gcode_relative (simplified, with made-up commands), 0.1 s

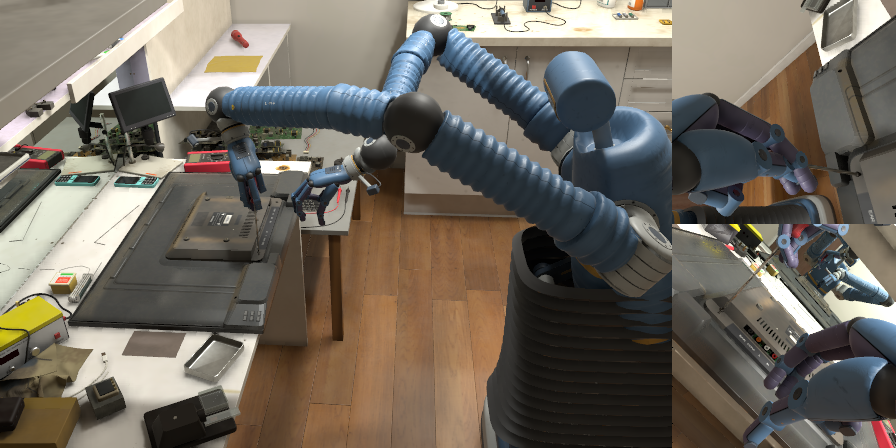R 767 -15 87, 34 5 -94, 93 13 34, 35, tips 15 17 144, 24 66 142, 7 66 142, -8 32 70. L 891 78 175, -17 -9 -98, 41 -91 1, 0, tips 17 -52 143, 24 -36 140, 6 -46 142, -9 -36 58. Camera 533 1428 952, 10 -85 -52, -99 -10 -3

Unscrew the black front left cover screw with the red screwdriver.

T2 G91 G1 X-0.1 Y-0.5 Z0.5
